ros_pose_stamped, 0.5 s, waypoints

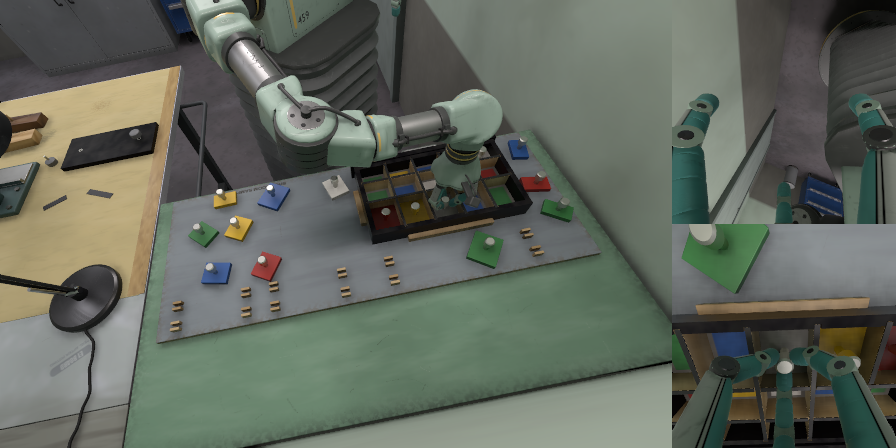R 557 -108 64, 0 -1 -100, -95 -31 0, 14, tips 0 -14 146, 13 8 146, -13 8 146. L 263 159 353, -12 39 -92, 4 -92 -39, 142, tips 0 82 147, 71 -41 147, -71 -41 147. Base. Camera 690 -552 679, -41 33 -85, 75 65 -11
right_pose: {position: {x: 0.5574, y: -0.1080, z: 0.0638}, orientation: {x: 0.810, y: -0.587, z: 0.004, w: 0.002}}
right_gripper: {position: 0.0142}
right_thumb: {thumb_x: 0.0000, thumb_y: -0.0143, thumb_z: 0.1463}
right_index: {index_x: 0.0134, index_y: 0.0076, index_z: 0.1462}
right_middle: {middle_x: -0.0133, middle_y: 0.0082, middle_z: 0.1465}
left_pose: {position: {x: 0.2635, y: 0.1589, z: 0.3532}, orientation: {x: -0.978, y: -0.033, z: 0.052, w: 0.199}}
left_gripper: {position: 0.1421}
left_thumb: {thumb_x: 0.0000, thumb_y: 0.0820, thumb_z: 0.1466}
left_index: {index_x: 0.0711, index_y: -0.0410, index_z: 0.1465}
left_middle: {middle_x: -0.0711, middle_y: -0.0410, middle_z: 0.1465}
base: {forward: 0.0000, left: 0.0000, turn_left: 0.000}

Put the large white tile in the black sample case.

right_pose: {position: {x: 0.5574, y: -0.1079, z: 0.0637}, orientation: {x: 0.810, y: -0.587, z: 0.005, w: 0.002}}
right_gripper: {position: 0.0249}
right_thumb: {thumb_x: 0.0000, thumb_y: -0.0205, thumb_z: 0.1457}
right_index: {index_x: 0.0178, index_y: 0.0103, index_z: 0.1461}
right_middle: {middle_x: -0.0175, middle_y: 0.0109, middle_z: 0.1464}
left_pose: {position: {x: 0.2635, y: 0.1590, z: 0.3531}, orientation: {x: -0.978, y: -0.033, z: 0.052, w: 0.199}}
